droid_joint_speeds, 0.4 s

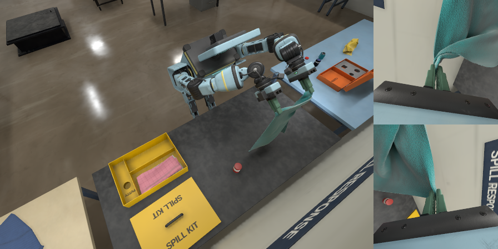R joints 145 12 -77 57 61 -78 -45, 716 -103 1350, 86 0 -51, 51 -1 86, 4. L joints 154 14 -94 59 76 -71 -43, 712 111 1349, 86 0 -51, -51 1 -86, 5. Torso joints 402. Base. Camera 902 -655 1973, -48 24 -85, 52 85 -6

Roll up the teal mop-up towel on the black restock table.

[0.00, 0.00, 0.00, 0.00, 0.00, 0.00, 0.00, 0.96, 0.00, 0.00, 0.00, 0.00, 0.00, 0.00, 0.00, 0.95, 0.000, 0.000, 0.000, 0.000]
